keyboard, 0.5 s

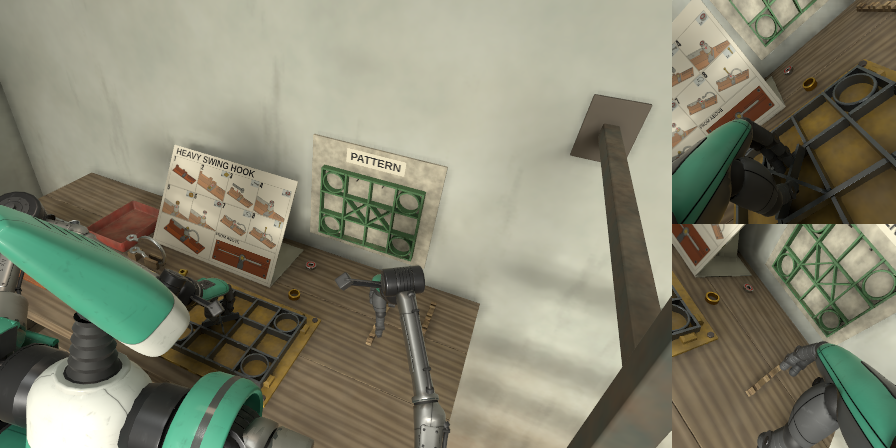R 135 708 674, 0 100 0, 2 0 100, 78, tips 15 0 124, 24 93 125, 6 94 125, -10 40 66, -22 39 59. L -226 804 741, 6 99 10, -43 11 -89, 13, tips 15 -31 124, 22 -59 125, 6 -59 125, -10 -43 56, -22 -42 51. Base. Camera 851, 4 57 82, 100 -6 0

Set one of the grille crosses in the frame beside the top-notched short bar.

L> d2 f12 w4 k6 j3 x13
